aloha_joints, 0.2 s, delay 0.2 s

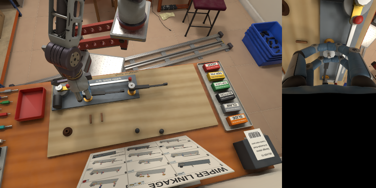R joints 105 34 108 0 38 141, 156 -518 871, 0 0 -100, -41 91 0, 0, tips 19 -9 130, 18 0 130, -18 9 131, -18 0 131. Torso joints 381. Base. Camera 405 -813 1508, 0 46 -89, 99 11 5
[1.831, 0.590, 1.877, 0.004, 0.671, 2.460, 0.00, 0.019, -0.009, 0.130, 0.018, 0.000, 0.130, -0.018, 0.009, 0.131, -0.018, 0.000, 0.131, 0.381, 0.000, 0.000, 0.000]

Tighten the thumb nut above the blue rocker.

[1.829, 0.589, 1.879, 0.001, 0.669, 2.489, 0.16, 0.019, -0.018, 0.131, 0.018, 0.020, 0.131, -0.018, 0.018, 0.131, -0.018, -0.020, 0.131, 0.381, 0.000, 0.000, 0.000]
